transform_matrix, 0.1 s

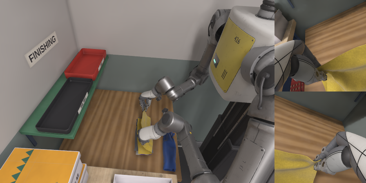R 411 -103 140, -4 14 -99, 93 -37 -9, 0, tips 18 47 135, 25 57 137, 6 50 133, -11 51 131. L 400 112 135, -3 -15 -99, -98 -19 6, 0, tips 17 -43 136, 18 -57 136, 7 -48 68, -11 -46 60. Base. Camera 437 574 885, 3 -75 -66, -100 -8 4
right matrix: 0.377 0.925 -0.041 0.411 0.919 -0.368 0.138 -0.103 0.113 -0.090 -0.990 0.140; gripper: 0.000; thumb: 0.018 0.047 0.135; index: 0.025 0.057 0.137; middle: 0.006 0.050 0.133; ring: -0.011 0.051 0.131
left matrix: 0.193 -0.981 -0.034 0.400 -0.970 -0.185 -0.155 0.112 0.145 0.063 -0.987 0.135; gripper: 0.000; thumb: 0.017 -0.043 0.136; index: 0.018 -0.057 0.136; middle: 0.007 -0.048 0.068; ring: -0.011 -0.046 0.060
base: 0.000 0.000 0.000

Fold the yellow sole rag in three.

right matrix: 0.377 0.925 -0.042 0.424 0.919 -0.368 0.138 -0.103 0.112 -0.091 -0.990 0.134; thumb: 0.020 0.066 0.128; index: 0.022 0.043 0.131; middle: 0.006 0.049 0.133
left matrix: 0.195 -0.980 -0.036 0.414 -0.970 -0.187 -0.155 0.112 0.145 0.065 -0.987 0.130; thumb: 0.020 -0.064 0.128; index: 0.021 -0.037 0.128
